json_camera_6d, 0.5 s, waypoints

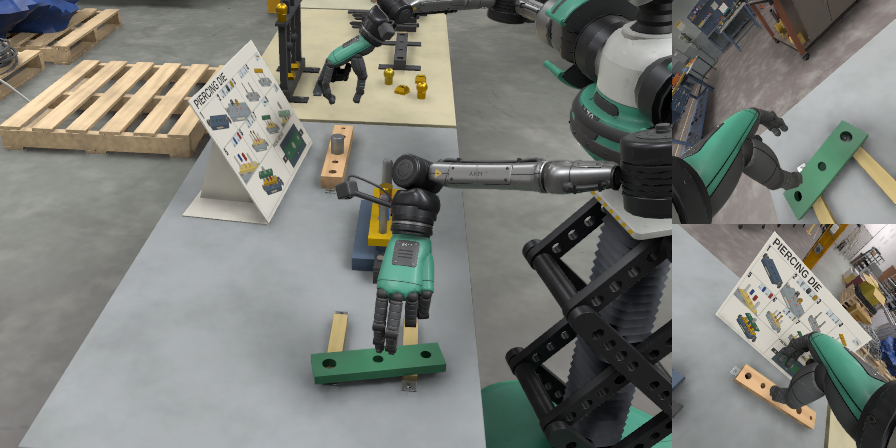R 18 -279 1596, 0 86 50, -100 -1 3, 38, tips 15 20 125, 24 73 125, 6 73 125, -10 41 66, -22 39 60. L 79 148 1053, -1 86 51, 21 -50 84, 69, tips 15 -5 125, 24 -89 125, 7 -89 126, -10 -40 66, -22 -39 59. Base. Camera 782, 0 -86 -51
{"right": {"position": [0.018, -0.279, 1.596], "rotation": [-0.034, 0.504, -0.863, -0.999, -0.014, 0.031], "gripper": 0.038, "thumb": [0.015, 0.020, 0.125], "index": [0.024, 0.073, 0.125], "middle": [0.006, 0.073, 0.125], "ring": [-0.010, 0.041, 0.066], "little": [-0.022, 0.039, 0.060]}, "left": {"position": [0.079, 0.148, 1.053], "rotation": [-0.977, -0.116, 0.177, 0.211, -0.497, 0.842], "gripper": 0.069, "thumb": [0.015, -0.005, 0.125], "index": [0.024, -0.089, 0.125], "middle": [0.007, -0.089, 0.126], "ring": [-0.010, -0.040, 0.066], "little": [-0.022, -0.039, 0.059]}, "base": [0.000, 0.000, 0.000]}

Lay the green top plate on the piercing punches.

{"right": {"position": [0.014, -0.286, 1.607], "rotation": [-0.042, 0.503, -0.863, -0.999, -0.019, 0.038], "gripper": 0.038, "thumb": [0.015, 0.020, 0.125], "index": [0.024, 0.074, 0.125], "middle": [0.006, 0.073, 0.125], "ring": [-0.010, 0.041, 0.066], "little": [-0.021, 0.039, 0.060]}, "left": {"position": [0.064, 0.169, 1.096], "rotation": [-0.994, 0.049, -0.097, -0.109, -0.506, 0.856], "gripper": 0.069, "thumb": [0.015, -0.004, 0.125], "index": [0.024, -0.089, 0.125], "middle": [0.006, -0.089, 0.126], "ring": [-0.010, -0.040, 0.066], "little": [-0.021, -0.040, 0.059]}, "base": [0.000, 0.000, 0.000]}
